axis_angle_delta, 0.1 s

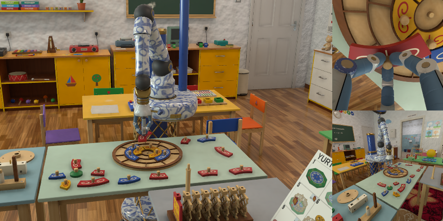R 308 -150 827, 0 1 -100, 43 -90 -1, 8, tips 0 -12 146, 10 6 146, -11 6 146. Base. Camera 1965 -417 1480, -93 21 -31, 22 98 1

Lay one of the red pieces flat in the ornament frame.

position: -1.3 -2.5 0.0; rotation: -0.08 0.07 -0.99 24.1; gripper: 0.0; thumb: 0.0 1.2 -0.6; index: -1.6 -0.9 -1.0; middle: 1.6 -0.9 -1.0
base: 0.0 0.0 0.0
